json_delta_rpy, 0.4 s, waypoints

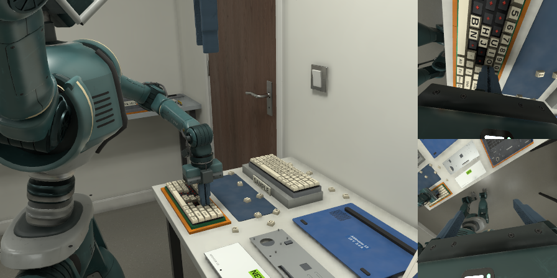R 329 -254 551, 0 0 -100, 0 -100 0, 110. L 337 217 43, 1 0 -100, 96 26 1, 3. Base. Camera 276 -852 599, 8 94 -32, 99 -10 -6

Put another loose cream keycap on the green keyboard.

{"right": {"position": {"x": 0.5, "y": 0.4, "z": 0.4}}, "left": {"position": {"x": -0.3, "y": 0.2, "z": 4.2}, "rotation": {"roll": -0.2, "pitch": 0.3, "yaw": 0.1}, "grip": 0.06}, "base": {"forward": 0.1, "left": 0.0, "turn_left": 0.0}}
